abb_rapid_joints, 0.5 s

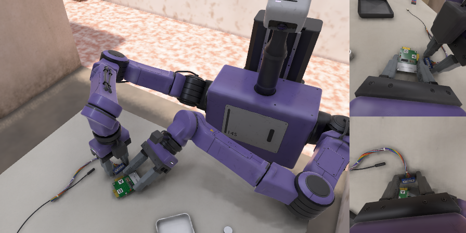R joints 137 61 66 102 -18 -130 12, 458 -306 18, 0 0 -100, -96 28 0, 46. L joints 96 -7 101 93 -112 -94 -80, 474 -237 19, 75 -44 -50, -50 -86 0, 50. Torso joints 413. Base. Camera 795 57 655, -64 -33 -69, -45 89 -1
T_ROB_R: MoveAbsJ [136.6,61.5,66.5,102.1,-18.4,-130.1,12.0], vmax, fine, tool0;
T_ROB_R: g_MoveTo 45.6;
T_ROB_L: MoveAbsJ [95.6,-6.9,101.1,93.0,-112.0,-94.2,-80.2], vmax, fine, tool0;
T_ROB_L: g_MoveTo 50.0;
Set_torso [412.7];
Set_base [0.0,0.0,0.0];

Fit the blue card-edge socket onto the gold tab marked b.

T_ROB_R: MoveAbsJ [136.1,61.9,66.5,102.6,-19.3,-129.4,11.6], vmax, fine, tool0;
T_ROB_L: g_MoveTo 40.2;
Set_base [0.1,0.0,0.0];
